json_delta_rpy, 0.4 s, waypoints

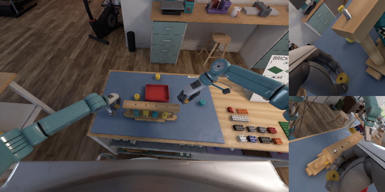R 436 -226 153, 0 0 -100, -21 98 0, 19, tips 15 29 124, 24 63 125, 6 64 124. L 458 173 52, 0 0 -100, -94 34 0, 18, tips 17 -31 123, 23 -66 125, 7 -63 124. Base. Head 0 56. Camera 101 0 693, 56 0 -83, 0 -100 0

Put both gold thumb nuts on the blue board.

{"right": {"position": {"x": -9.6, "y": -25.3, "z": -72.2}, "rotation": {"roll": 0.3, "pitch": -0.3, "yaw": -40.0}, "grip": 0.05, "thumb": {"thumb_x": 2.6, "thumb_y": 17.0, "thumb_z": -5.1}, "index": {"index_x": -1.1, "index_y": -9.0, "index_z": -2.2}, "middle": {"middle_x": -0.2, "middle_y": -6.0, "middle_z": -2.5}}, "left": {"position": {"x": 0.4, "y": 0.7, "z": -22.3}, "rotation": {"roll": -0.1, "pitch": -0.2, "yaw": -0.2}, "grip": 0.22, "thumb": {"thumb_x": -0.1, "thumb_y": 1.0, "thumb_z": 0.0}, "index": {"index_x": -0.2, "index_y": -2.1, "index_z": 0.2}, "middle": {"middle_x": -0.2, "middle_y": -1.0, "middle_z": 0.0}}, "base": {"forward": -0.1, "left": 0.0, "turn_left": 0.0}, "head": {"pan": -0.1, "tilt": 0.0}}
